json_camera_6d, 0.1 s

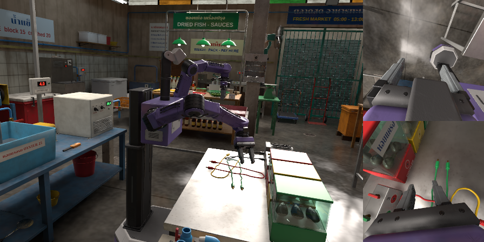R 330 199 1272, 6 88 -48, -99 -1 -15, 44. L 316 -181 1945, -5 97 22, -25 20 -95, 94. Base. Camera 1357, 5 -97 -22
{"right": {"position": [0.330, 0.199, 1.272], "rotation": [0.134, -0.483, -0.865, -0.989, -0.010, -0.147], "gripper": 0.044}, "left": {"position": [0.316, -0.181, 1.945], "rotation": [0.966, 0.103, -0.237, -0.254, 0.204, -0.946], "gripper": 0.094}, "base": [0.000, 0.000, 0.000]}

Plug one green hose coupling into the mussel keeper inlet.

{"right": {"position": [0.303, 0.221, 1.222], "rotation": [-0.027, -0.497, -0.867, -0.996, -0.060, 0.065], "gripper": 0.044}, "left": {"position": [0.316, -0.181, 1.945], "rotation": [0.966, 0.103, -0.237, -0.253, 0.205, -0.945], "gripper": 0.094}, "base": [0.000, 0.000, 0.000]}
